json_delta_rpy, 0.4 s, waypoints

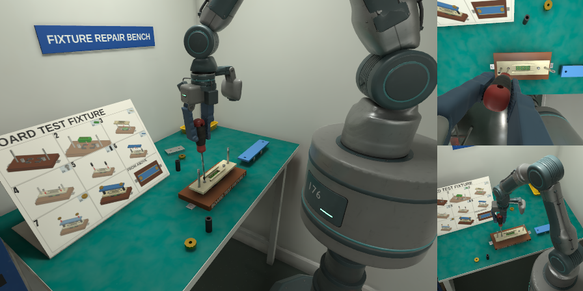R 420 -220 208, 0 0 -100, -94 -35 0, 30. Base. Camera 589 408 483, -29 -85 -43, -95 32 0

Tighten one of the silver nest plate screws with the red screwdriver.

{"arm": {"position": {"x": -1.3, "y": 1.8, "z": -9.1}, "rotation": {"roll": 0.3, "pitch": -0.3, "yaw": -11.9}, "grip": 0.24}, "base": {"forward": -0.1, "left": 0.0, "turn_left": 0.0}}
